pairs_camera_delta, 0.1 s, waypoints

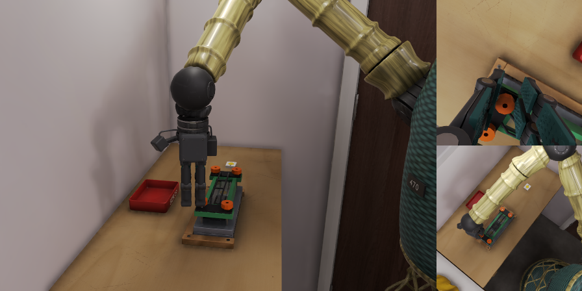R -54 106 826, -2 94 33, -7 -33 94, 25. Camera 1364, 1 -94 -34

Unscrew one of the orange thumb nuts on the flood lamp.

position x=+6 y=+5 z=-13 rotation rx=+0.8 ry=-38.6 rz=-13.5 grip=-4
